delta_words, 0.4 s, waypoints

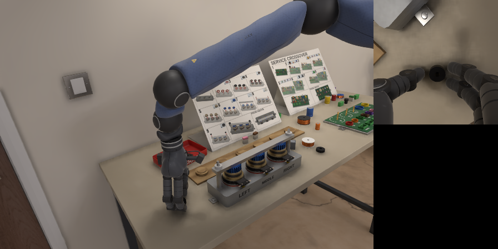R -73 500 593, 1 100 0, -24 0 -97, 38, tips 0 -31 176, 15 30 178, -15 29 178. Base. Camera 1382, -4 40 92, 99 11 0

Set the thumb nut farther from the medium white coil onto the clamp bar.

R down 2 tipaway 0 close 21t500511500i500488500m500489500 B500500500
